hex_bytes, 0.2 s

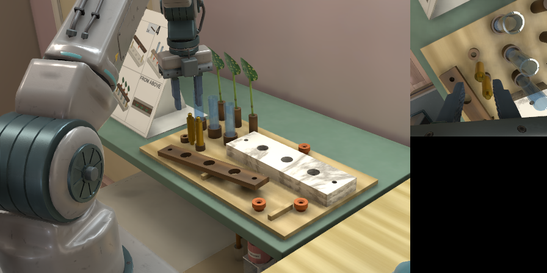R -71 502 1161, -1 100 1, 95 0 32, 37. Camera 624, -3 45 89, 100 7 0

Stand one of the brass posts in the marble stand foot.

81D8178D8800800800A9D
